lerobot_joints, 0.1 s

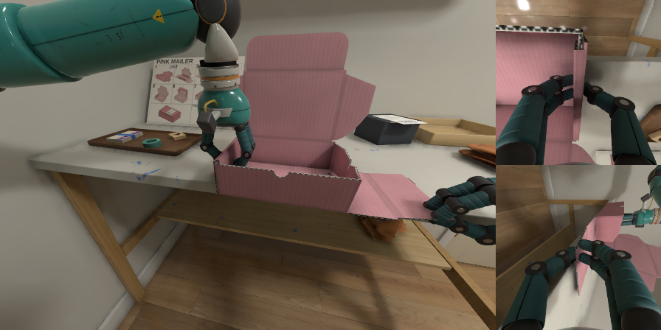R joints 30 78 -35 103 149 -44 -103, 425 -222 812, 18 90 -40, 0 41 91, 0, tips 0 -9 145, 12 9 146, -12 7 146. L joints 75 47 -51 110 -116 99 159, 480 119 830, 14 0 -99, 3 100 1, 3, tips 0 9 142, 12 -11 144, -12 -10 144. Torso joints 426. Base. Head 12 28. Camera 190 19 987, 86 18 -47, 21 -98 0
{"right_j1.pos": 29.8, "right_j2.pos": 78.2, "right_j3.pos": -35.4, "right_j4.pos": 102.9, "right_j5.pos": 148.8, "right_j6.pos": -44.2, "right_j7.pos": -103.5, "right_grip.pos": 0, "right_thumb_x.pos": 0.0, "right_thumb_y.pos": -9.0, "right_thumb_z.pos": 144.8, "right_index_x.pos": 11.5, "right_index_y.pos": 8.6, "right_index_z.pos": 146.0, "right_middle_x.pos": -11.5, "right_middle_y.pos": 7.0, "right_middle_z.pos": 146.3, "left_j1.pos": 75.5, "left_j2.pos": 47.2, "left_j3.pos": -51.1, "left_j4.pos": 110.3, "left_j5.pos": -115.8, "left_j6.pos": 98.9, "left_j7.pos": 159.0, "left_grip.pos": 2, "left_thumb_x.pos": 0.0, "left_thumb_y.pos": 9.5, "left_thumb_z.pos": 142.3, "left_index_x.pos": 11.5, "left_index_y.pos": -10.8, "left_index_z.pos": 144.4, "left_middle_x.pos": -11.5, "left_middle_y.pos": -10.2, "left_middle_z.pos": 144.1, "t1.pos": 425.6, "forward.pos": 0.0, "left.pos": 0.0, "turn_left.pos": 0.0, "pan.pos": 12.0, "tilt.pos": 27.9}

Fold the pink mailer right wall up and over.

{"right_j1.pos": 34.2, "right_j2.pos": 84.1, "right_j3.pos": -37.4, "right_j4.pos": 109.7, "right_j5.pos": 143.1, "right_j6.pos": -39.5, "right_j7.pos": -92.4, "right_grip.pos": 0, "right_thumb_x.pos": 0.0, "right_thumb_y.pos": 0.0, "right_thumb_z.pos": 140.0, "right_index_x.pos": 11.5, "right_index_y.pos": 1.9, "right_index_z.pos": 143.2, "right_middle_x.pos": -11.5, "right_middle_y.pos": -0.2, "right_middle_z.pos": 143.1, "left_j1.pos": 75.0, "left_j2.pos": 47.0, "left_j3.pos": -51.7, "left_j4.pos": 109.7, "left_j5.pos": -116.2, "left_j6.pos": 98.4, "left_j7.pos": 158.8, "left_grip.pos": 0, "left_thumb_x.pos": 0.0, "left_thumb_y.pos": -10.7, "left_thumb_z.pos": 132.2, "left_index_x.pos": 11.5, "left_index_y.pos": 6.2, "left_index_z.pos": 136.5, "left_middle_x.pos": -11.5, "left_middle_y.pos": 12.5, "left_middle_z.pos": 131.4, "t1.pos": 425.9, "forward.pos": 0.0, "left.pos": 0.1, "turn_left.pos": 0.0, "pan.pos": 12.1, "tilt.pos": 27.9}
